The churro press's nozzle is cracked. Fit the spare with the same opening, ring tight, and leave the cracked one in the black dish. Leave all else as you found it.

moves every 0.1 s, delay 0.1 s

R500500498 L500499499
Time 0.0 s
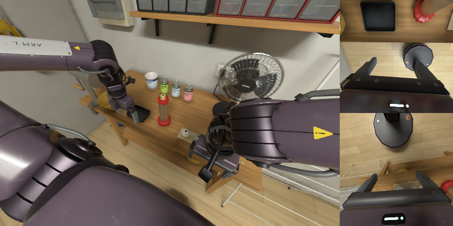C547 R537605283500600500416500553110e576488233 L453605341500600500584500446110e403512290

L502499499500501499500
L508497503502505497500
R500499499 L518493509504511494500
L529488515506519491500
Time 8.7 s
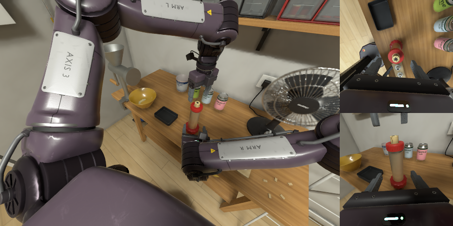C547 R534612331514526596599500485080e583545270 L537583351500600500587500549082e469504317

hold
hold
R501501505e491478501 L500504498
R502503514e483464501 L500509497
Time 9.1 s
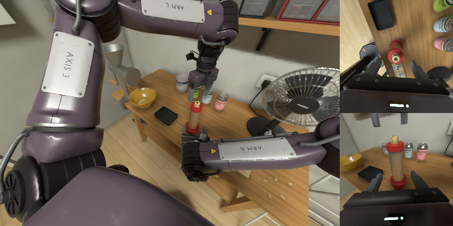C547 R534612330514526596599500485080e584547270 L537583351500600500587500549082e469504317

R504505525e475459501 L500516497
R506507535e476467500 L500522497
R506507540e484482500 L500524497
R506507539e492495501 L501523497
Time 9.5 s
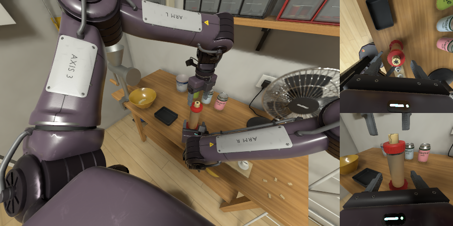C547 R536614342515525596599500485080e576533270 L537590350500600500587500549082e469506320

R506505530e498502501 L501518497
R503503518e501505501 L501511497500501500500
R501501507e501504501 L500504498
hold
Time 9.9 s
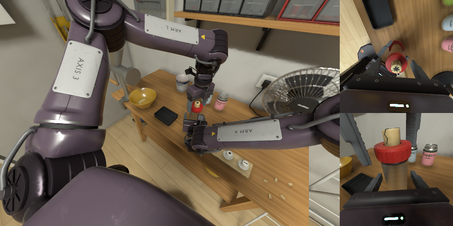C547 R538617356515526596599500485080e574533270 L537599349500600500587500549082e468510322

hold
R500499498500500500460 L500499498500500500465
R501499499500500500460
R501499499500500500460
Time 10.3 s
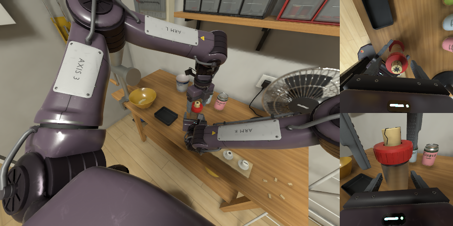C547 R538617356515526596599500485080e575534271 L537599349500600500587500548082e468510323

R500499498
R500499498500500500474
hold
hold
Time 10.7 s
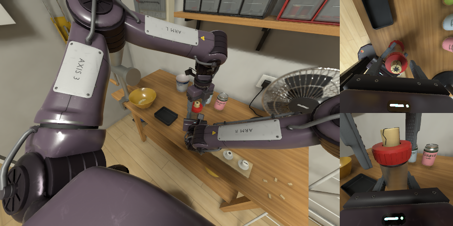C547 R538617356515526595599500485051e575534270 L537599349500600500587500548070e468510322

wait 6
L500499499
R500500499
hold
hold
L500499499500477500500
L500499499500454500500
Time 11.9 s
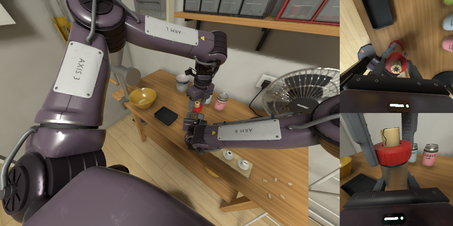C547 R538617357515526596599500485051e574534271 L537599350500600500587500548059e468510323

L500499499500446500500
L500499499500446500500e501507504
L500499499501447500500e502501500
L500499499501447500500e503499499
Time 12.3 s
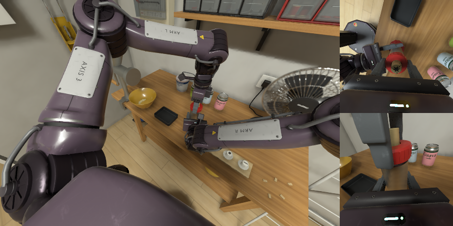C547 R538617357514526595599500485051e574533271 L537599350500600500530500595059e468514325

L500499499500446500500e503500500
L500499499500446500500e503500499
L500499499501447500500e503501500
L500499499501447500500e503501500
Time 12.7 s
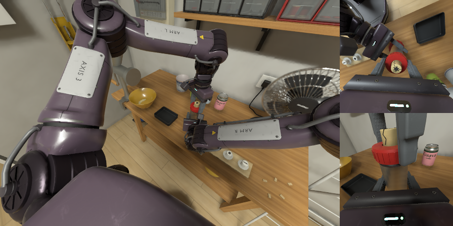C547 R538617357514526596599500485051e574534271 L537599350500600500450500587059e468513325

L500499499500447500500e503502501
L500499498500447500500e503501500
L500499499500446500500e503501500
L500499498500446500500e504501500
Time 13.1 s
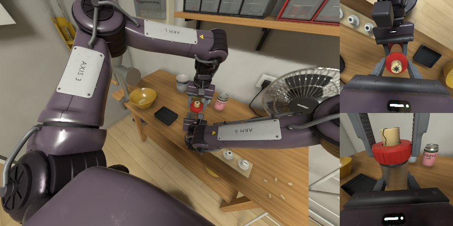C547 R538617357514526596599500485051e574534271 L537599350500600500403500523059e467514325

L500499498500447500500e503501501
L500499498500447500500e504499499
L500499498500446500500
L500499499500446500500e504501500
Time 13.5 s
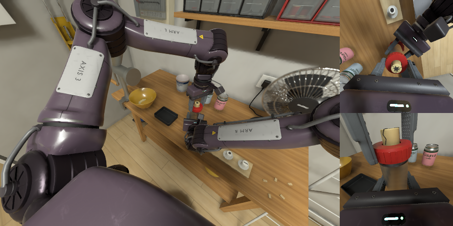C547 R538617357514526596599500485051e575534271 L537599350500600500417500444059e467513325

L500499499500447500500
L501499498500447500500e504499499
L501499499500446500500
L501499499500446500500e504500500
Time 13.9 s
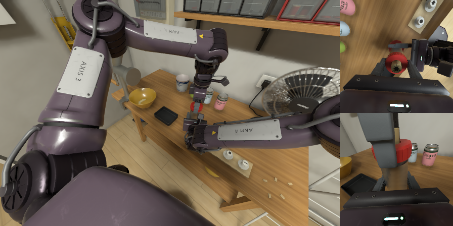C547 R538617357514526596599500485051e575534271 L537598350500600500485500401059e467513325

L500499499500447500500
L500499499500447500500e503500499
L500499499500446500500
L501499499500450500510e503505503
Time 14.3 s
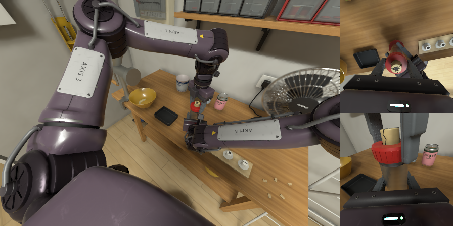C547 R538617357515526595599500485051e575534271 L537598350500600500562500422059e468514325

L500499499500469500509
L500499499
hold
L500499498500500500500
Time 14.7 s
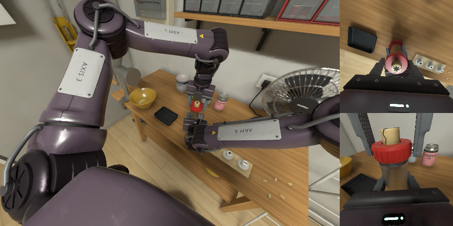C547 R538617357514526596599500485051e574534271 L537598350500600500591500459068e467515326

hold
hold
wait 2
L501499499500523500500
L501499499500546500500
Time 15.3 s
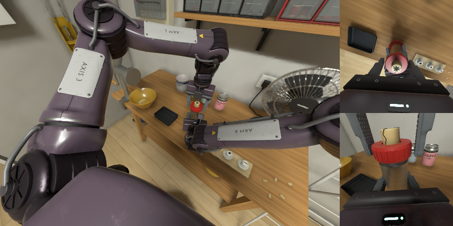C547 R538617357515526596599500485051e574534271 L537598350500600500589500455068e467515326

L500500499500552500500e505491493
L500500499501553500500
L500499498501553500500
L500499498500553500500
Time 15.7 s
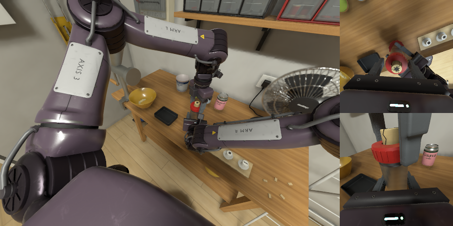C547 R538617357515526596599500485051e575534271 L537598350500600500529500404068e468511323

L500499499500553500500
L500500499500554500500e504499499
L500499498500554501500e504501501
L500500499500553501500e504503502
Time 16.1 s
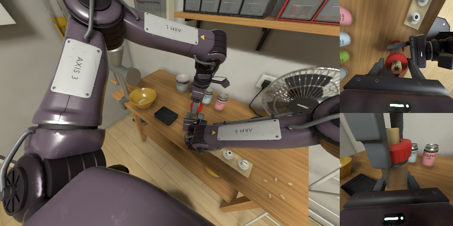C547 R538617357515526596599500485051e574534271 L537598350500600500449500414068e469509322

L501499499500553500500
L500499498500553500500e502501500
L500499498500553500500e501504502
L500500499500553500500
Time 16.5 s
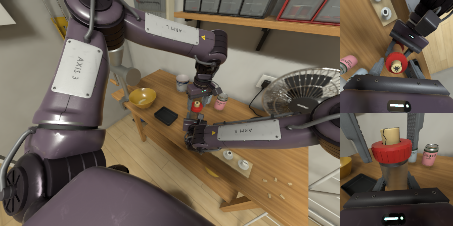C547 R538617357515526596599500485051e574534271 L537598350500600500402500478068e469508322

L501499499500553500500e502502501
L500499498500553500500
L500500499500553500500e502502501
L501499499500553500500e502504502
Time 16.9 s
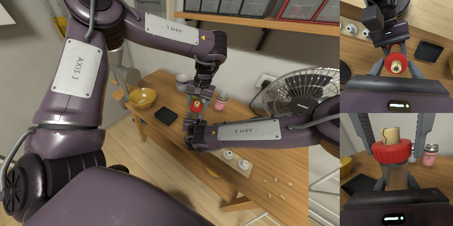C547 R538617357515526596599500485051e574534271 L537598350500600500418500557068e469508321

L500500499500554500500
L500499499500554500500e502501501
L500499498500553500500e502503502
L500500498500549500500e502503502
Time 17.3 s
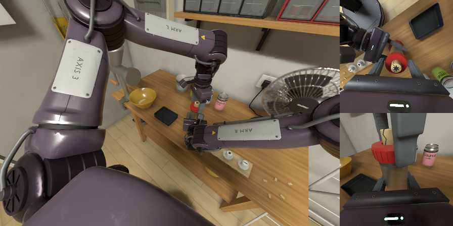C547 R538617357515526596599500485051e574534271 L537598350500600500486500599068e469509322

L500499499500531500500
L500499499
hold
L501499498500500500479
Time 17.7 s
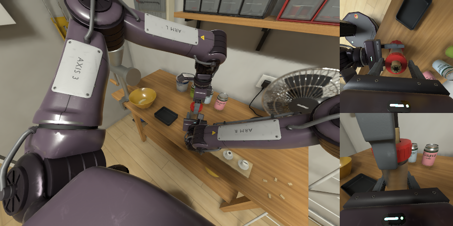C547 R538617357515526596599500485051e574534271 L537598350500600500523500597068e469509322

hold
L500500499
hold
hold
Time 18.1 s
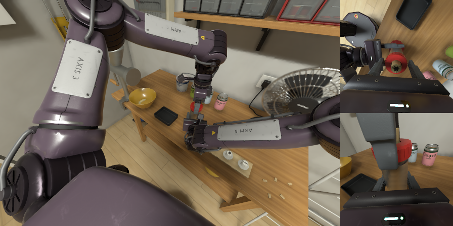C547 R538617357515526596599500485051e574534271 L537599350500600500523500597067e469509322

hold
hold
hold
L500499499501477500500
L500499499501454500500
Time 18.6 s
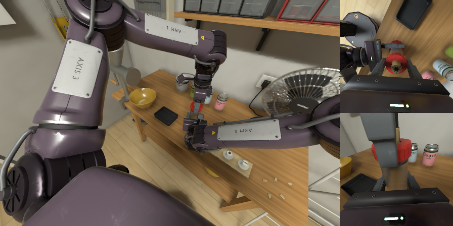C547 R538617357515526596599500485051e574534271 L537599350500600500519500598059e469509322

L500499499500447500500
L500499499501447500500e502509505
L500499499501447500500e503503501
L500499499500447500500e504502501
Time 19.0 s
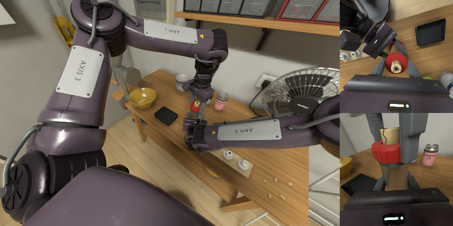C547 R538617357515526596599500485051e575534271 L537598350500600500441500581059e467513325

L500499499500446500500e504500500
L500499499501446500500
L500499499501447501500e504501500
L500499499500447500500e505499499
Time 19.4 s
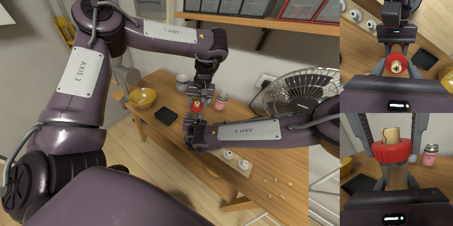C547 R538617357514526596599500485051e574534271 L537598350500600500401500512059e467514325

L500499499500447500500e504499499
L500499499500447500500e504501500
L500499499500446500500e504501500
L500499499500446500500e504499499
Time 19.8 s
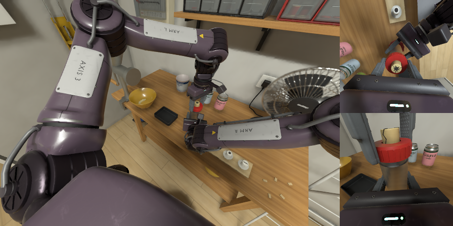C547 R538617357515526596599500485051e574534271 L537598350500600500423500436059e467513325

L500499499500447500500e504500500
L500499499500447500500e504501500
L500499499500446500500e503502501
L500499499500447500500e503501500
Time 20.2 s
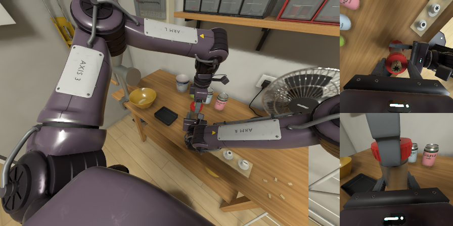C547 R538617357514526596599500485051e574534271 L537598350500600500495500400059e468513325

L500499499500447500500e503501500
L500499498500446500500e503501500
L500499498500447500500e503502501
L500499499500451500510
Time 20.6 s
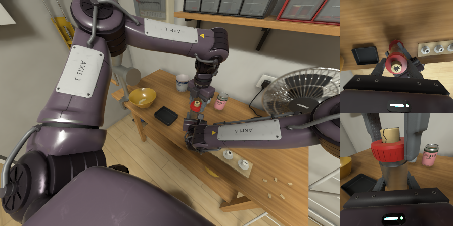C547 R538617357514526596599500485051e574534271 L537598350500600500570500429059e468513325

L500499499500469500500
hold
hold
hold
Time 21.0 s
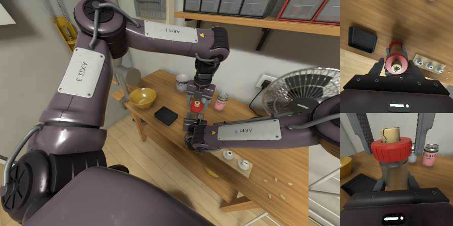C547 R538617357515526596599500485051e574534271 L537598350500600500591500459069e467515326

hold
L500499498500523500500e503495496
L500499498500545500500
L501499498500553500500
L501500498500554500500e506490493
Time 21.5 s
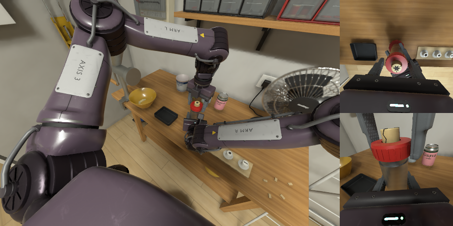C547 R538617357515526596599500485051e575534271 L537598350500600500565500424069e468513324

L500499499500553500500
L500499499500553500500e504495496
L500500499500553500500
L500499499500553500500e503500499
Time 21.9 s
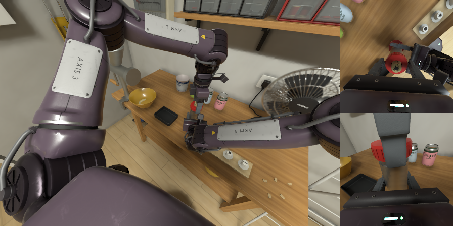C547 R538617357515526596599500485051e574534271 L537598350500600500488500401069e469509322

L500499498501553500500
L500500498500553500500e502502501
L501499498500554500500e503504503
L500500499500553500500
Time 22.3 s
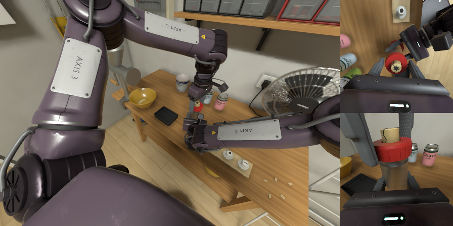C547 R538617357515526596599500485051e575534271 L537598350500600500419500441069e469508321

L500499499500553500500e503502501
L500499499500553500500
L500500499500553500500e503502501
L501499498500554500500e502503502
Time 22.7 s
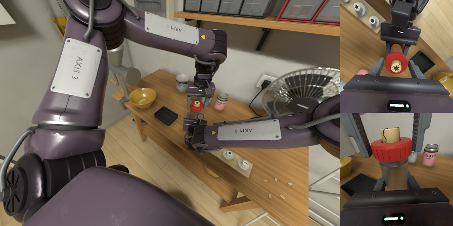C547 R538617357515526596599500485051e575534271 L537598350500600500402500519069e469508321

L500499498500553500500e503502501
L500499499500553500500e502502501
L500499499500553500500
L500499499500553500500e503501500
